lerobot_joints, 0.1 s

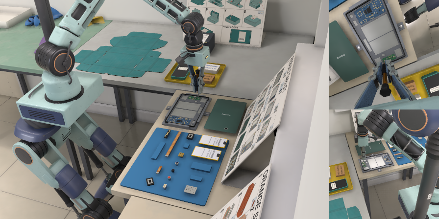R joints -67 46 -54 100 48 57 94, 477 264 847, 2 6 -100, -98 17 -1, 11. Torso joints 282. Base. Camera 889 -958 1642, -35 75 -57, 93 37 -8
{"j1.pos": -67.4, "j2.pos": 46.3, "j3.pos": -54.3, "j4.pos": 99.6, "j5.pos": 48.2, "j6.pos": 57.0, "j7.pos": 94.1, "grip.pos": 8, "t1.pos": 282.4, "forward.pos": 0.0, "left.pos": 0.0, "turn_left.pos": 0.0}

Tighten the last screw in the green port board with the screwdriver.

{"j1.pos": -62.2, "j2.pos": 44.2, "j3.pos": -47.6, "j4.pos": 97.4, "j5.pos": 42.9, "j6.pos": 56.7, "j7.pos": 70.6, "grip.pos": 4, "t1.pos": 282.5, "forward.pos": 0.0, "left.pos": 0.0, "turn_left.pos": 0.0}
